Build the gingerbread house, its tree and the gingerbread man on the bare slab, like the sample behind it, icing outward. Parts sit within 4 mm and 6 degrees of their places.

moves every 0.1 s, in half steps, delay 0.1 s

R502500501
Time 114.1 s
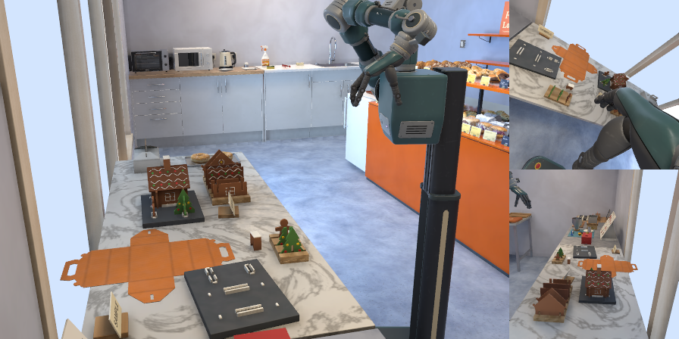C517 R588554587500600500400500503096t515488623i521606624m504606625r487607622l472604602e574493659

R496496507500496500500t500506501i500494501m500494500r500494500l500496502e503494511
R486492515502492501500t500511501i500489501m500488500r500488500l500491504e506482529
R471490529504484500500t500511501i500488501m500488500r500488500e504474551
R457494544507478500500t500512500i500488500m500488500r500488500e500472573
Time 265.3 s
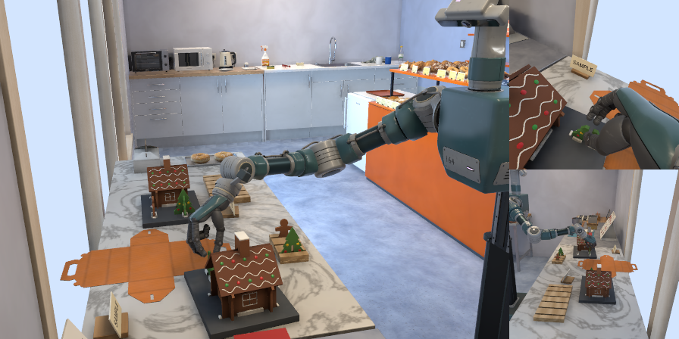C517 R473629525511591460407496464018t515530625i524563625m506563625r490540566l479539560e556597605

R504454498
R504466498
R503478499
hold
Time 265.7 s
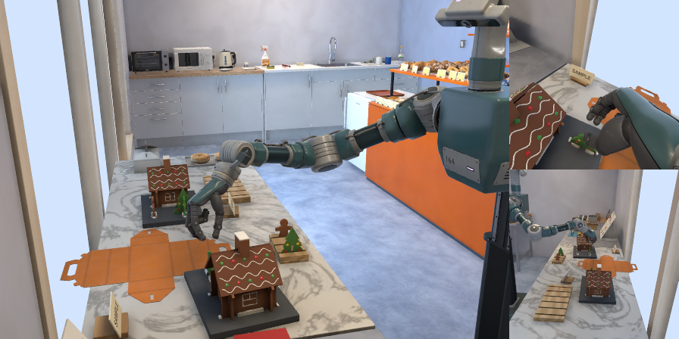C517 R473621525511591460407496464018t515530625i524563625m506563625r490540566l479539560e554594606

hold
hold
Rt500499500i500502500
Rt500490502i499513503m499493494
Rt500475502i498527502m499481476
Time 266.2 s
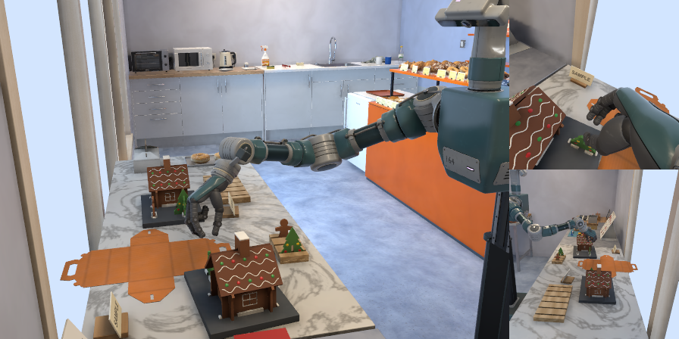C517 R473620525511591460407496464019t515530625i524564626m506563625r490540566l479539560e554594606

Rt500466500i495535499m500482462
Rt500467497i495529496m501490460
Ri494517496m501499474
Rm500500487
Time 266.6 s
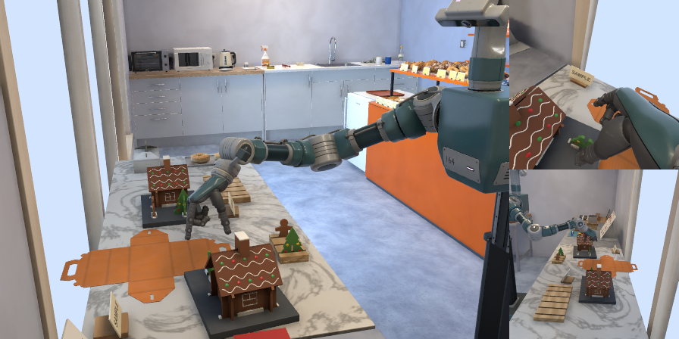C517 R473620525511591460407496464068t515491624i518604625m506544580r490540566l479539560e554594606

Rm500499495
hold
R505496499502498501500t500510501i499495501
R512490503503494502500t500515501i499489501
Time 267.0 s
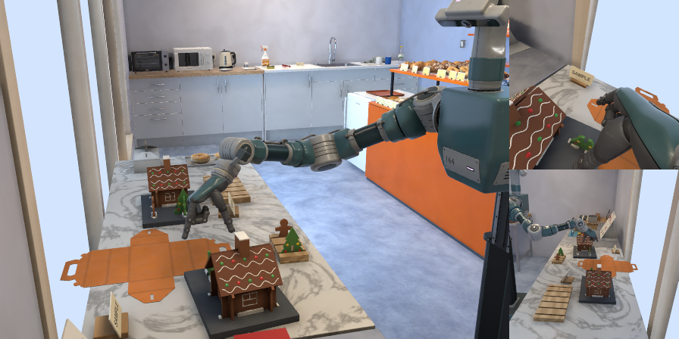C517 R473620525511591460407496464071t515488623i516605624m506543575r490540566l479539560e554594606

R523486509508486502500t500515501i499489501
R533486515513478506500t500512500i500488500
R541488518516474508500t500513500i500487500
R546490521517470510500t500514500i500487500e506482532
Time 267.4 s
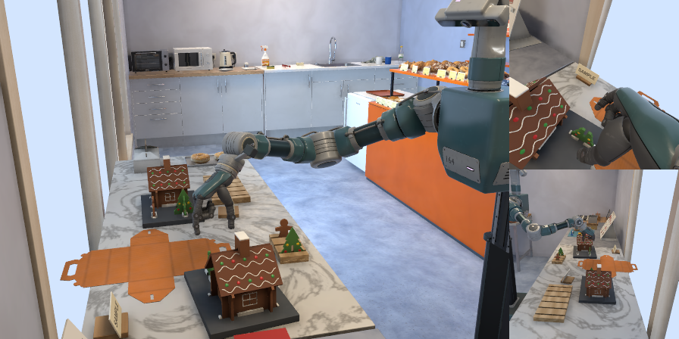C517 R478617528512594469412496452046t515506624i515590625m506543575r490540566l479539560e555592608

R548492522517468510500t500513500i500487500
R549494523516468512500t500510500i500488500
R549496523515468514500t500508500i500488500
R549498523515468514500t500508500i500488500
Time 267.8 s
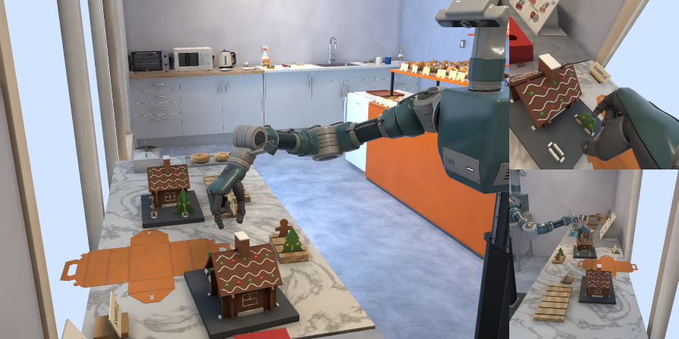C517 R488616534509598483426496433023t515521624i515574625m506543575r490540566l479539560e557589615

R549498523515468514500i500495500
R550500521514468516500t501503499i501495499m500500499l500500499
R549500523513468517500t500501500i500498500m500501500l500501500
R551500524511468516500i500499500
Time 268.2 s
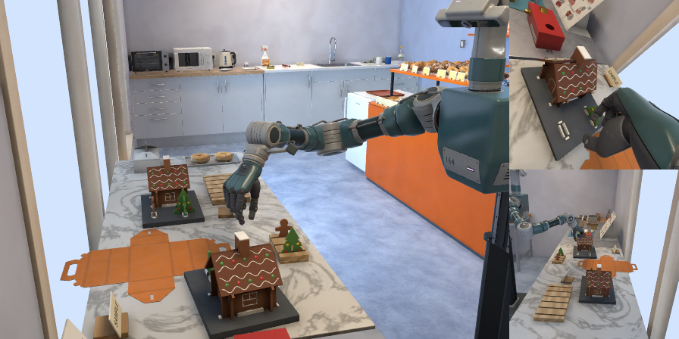C517 R499617540498600496446496416012t515527624i516565625m506543574r490540566l479539559e563587625

R551502524510470518500t500505499i500496499m500500499r500501499l501500500
R551502524509470520500t500501500i500499500m500500501r500501500
R551504524507468519500t500502500i500499500m500499500
R550506526507468519500t501505499i501495499m500500499r500500499l500500499
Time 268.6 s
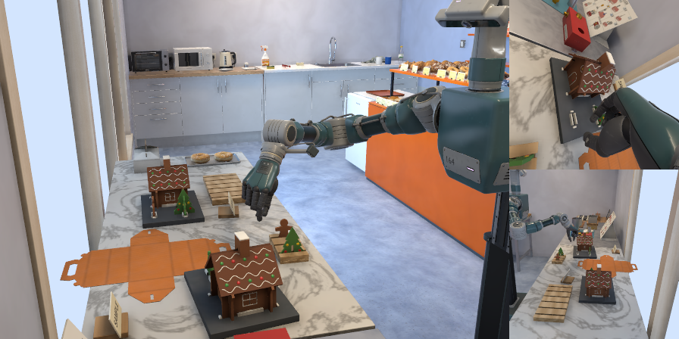C517 R508617545486599501465496407009t515529624i516564625m506543574r490540565l479539559e568585631

R550508526506468518500t500499500i500501500m500501500r500500501l500500501
R550508526505468519500t500505499i500496499m500500499r499500500l500500499
R551510524502468520500t500498501i499502501m500500501r500500501l500500501
R549514523502470520500t500502500i500498500l500500499
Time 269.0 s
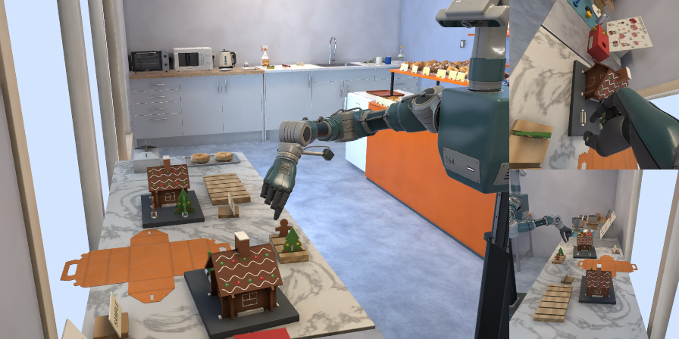C517 R519619551469595499491496400005t515532624i516562625m506543573r490540566l479539559e580580643

R545516523501474517500t501507498i501493498m500500498r500500498l500500498
R537518520501476514500t500499500i500501500m500500501r499500500l500500501
R528520515500482512500i499503501m500500501r500500501l500500501
R521524508500488507500
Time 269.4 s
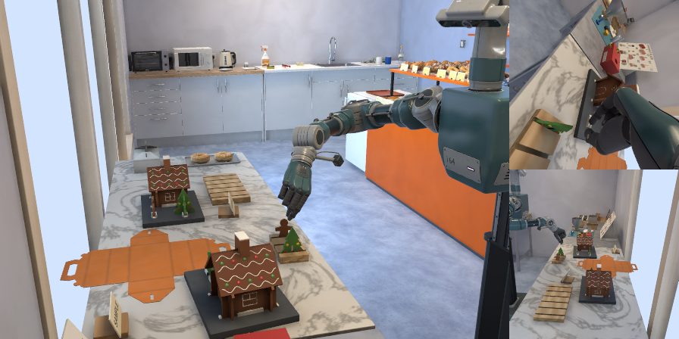C517 R525622556459591494507497400002t516534623i516560624m506543573r490540565l479539559e587575648

R512518503
R504508500500498500500
hold
hold
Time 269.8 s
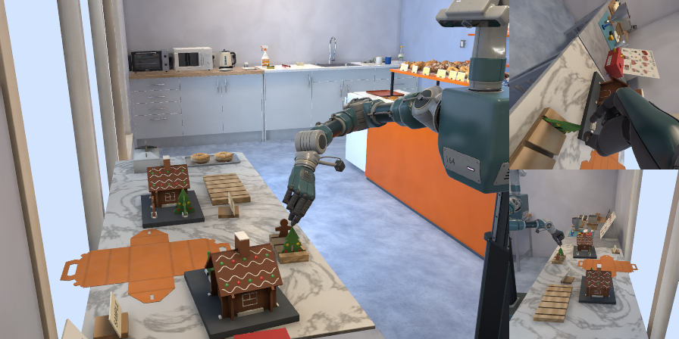C517 R527626557458590493511497401008t515531624i515563625m506543574r490540566l479539560e589574650

R504498498
hold
R504500498
R503508499499500502500
R503518499
R503526499
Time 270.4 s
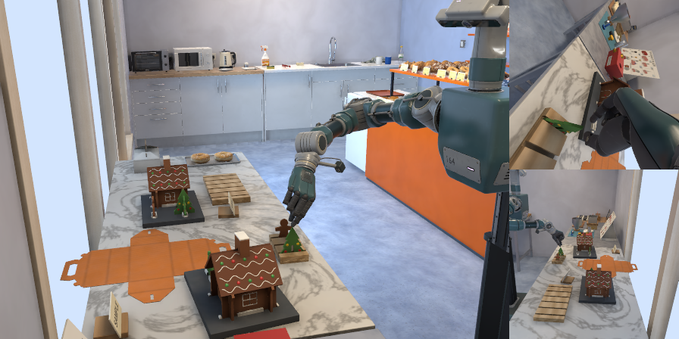C517 R527627557457590492511497401008t515531624i515563625m506543574r490540566l479539560e590574650

R501530498
R501526498
R504518498
R504510498
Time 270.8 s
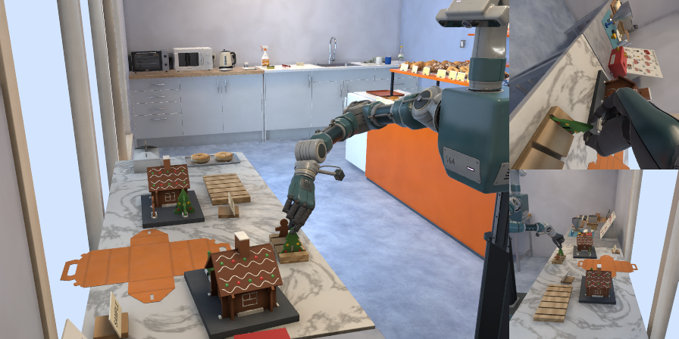C517 R527633557457590492511497401008t515531624i515563625m506543574r490540566l479539560e590576649

hold
hold
Rt500502500i500497500
Rt500504500i501495500
Ri501495500
